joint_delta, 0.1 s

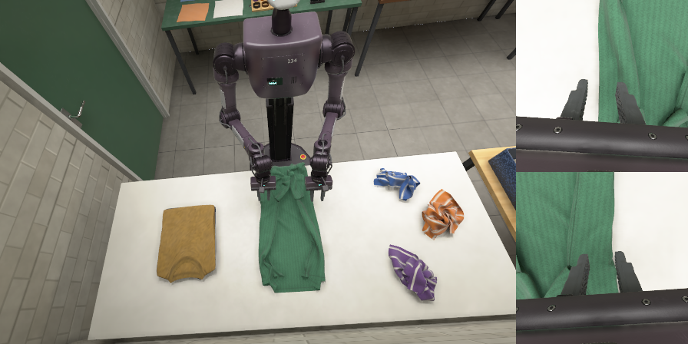R joints 7 9 -27 102 8 -87 18, 516 -115 937, 35 -4 -93, 1 -100 5, 32. L joints 6 6 -20 102 5 -83 16, 535 129 942, 39 0 -92, 0 -100 0, 34. Torso joints 855. Base. Camera 925 -62 2014, -45 -6 -89, 3 100 -9

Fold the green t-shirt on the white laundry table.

R507458582459469536449503 L545486463441513505521500 B500500500
